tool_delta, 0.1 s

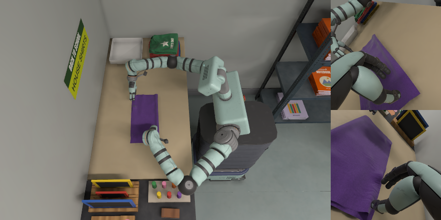R -221 1283 879, -1 100 -5, -16 -5 -99, 36, tips 13 15 104, 18 64 105, 4 64 105. L -78 1273 596, 0 100 0, 3 0 -100, 36, tips 13 -15 104, 18 -63 105, 3 -63 105. Base. Camera 2129, -1 86 52, 100 1 0

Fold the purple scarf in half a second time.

R492500505493499501501t500500500i500501500m500499500 L499499507500500500501t500500500i500500500m500500500 B500500500
